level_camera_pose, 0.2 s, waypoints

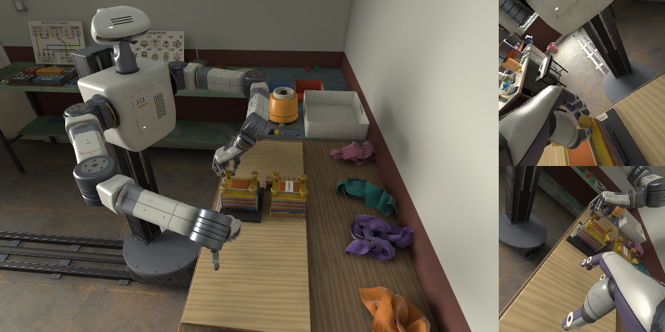R -88 665 514, 0 100 0, 11 -1 99, 96, tips 15 -10 123, 24 103 125, 6 105 125, -10 40 66, -21 39 60. L -87 675 843, 1 100 -2, 100 -1 -9, 17, tips 15 -29 124, 24 -62 126, 6 -61 125, -10 -43 55, -22 -42 50. Base. Camera 807, -1 61 79, 100 2 0
R478666379500600500511499599096t500500500i500500500m500500500r500500500l500500500 L478669461501600498600499491017t500500500i500500500m500500500r500500500l500500500 B500500500

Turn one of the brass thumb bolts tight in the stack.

Ri500502500 L478669461501600498582498443002t504469487i497517494m500512494
